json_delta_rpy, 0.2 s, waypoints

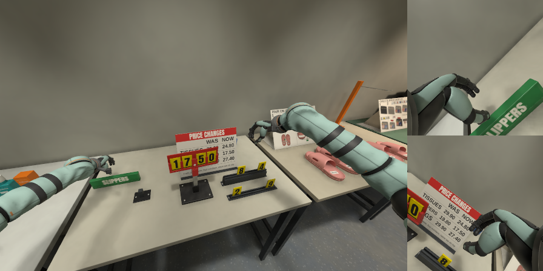R 605 -215 313, 12 25 -96, 95 24 18, 22, tips 12 22 105, 20 57 105, 6 57 105. L 623 479 122, 28 4 -96, -93 -24 -28, 40, tips 13 -13 105, 20 -66 105, 5 -65 105. Base. Camera 113 1 628, 86 0 -52, 0 -100 0

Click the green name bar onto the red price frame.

{"right": {"position": {"x": -0.1, "y": 0.5, "z": 0.1}, "rotation": {"roll": -0.1, "pitch": 0.0, "yaw": 0.0}, "index": {"index_x": 0.0, "index_y": 0.1, "index_z": 0.0}, "middle": {"middle_x": 0.0, "middle_y": 0.1, "middle_z": 0.0}}, "left": {"position": {"x": 3.5, "y": 5.2, "z": -19.3}, "rotation": {"roll": 2.0, "pitch": -0.9, "yaw": 0.5}, "thumb": {"thumb_x": 0.1, "thumb_y": 0.2, "thumb_z": 0.0}, "middle": {"middle_x": -0.1, "middle_y": 0.2, "middle_z": -0.1}}, "base": {"forward": 0.0, "left": -0.1, "turn_left": 0.0}}
